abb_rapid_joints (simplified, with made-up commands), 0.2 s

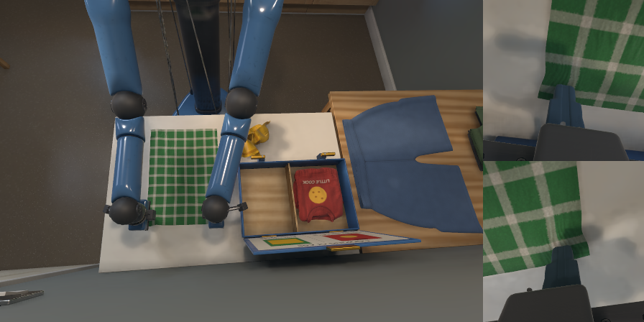R joints -2 39 56 0 -95 -86, 653 -200 23, -1 0 -100, 100 -3 -1, 0. L joints -16 47 40 0 -87 -75, 660 47 23, 0 0 -100, -100 3 0, 0. Torso joints 637. Base. Camera 751 64 947, -31 9 -95, 6 100 7
T_ROB_R: MoveAbsJ [-1.6,38.6,55.5,0.0,-94.6,-86.5], v10, fine, tool0;
T_ROB_R: g_MoveTo 0.0;
T_ROB_L: MoveAbsJ [-16.2,46.8,40.3,0.1,-87.3,-75.4], v10, fine, tool0;
T_ROB_L: g_MoveTo 0.0;
Set_torso [637.3];
Set_base [0.0,0.0,0.0];

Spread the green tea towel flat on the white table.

T_ROB_R: MoveAbsJ [-1.6,37.7,57.2,0.0,-95.4,-86.5], v40, fine, tool0;
T_ROB_R: g_MoveTo 40.0;
T_ROB_L: MoveAbsJ [-16.3,45.7,42.3,0.1,-88.2,-75.4], v40, fine, tool0;
T_ROB_L: g_MoveTo 40.0;
Set_base [-0.1,-0.2,0.0];
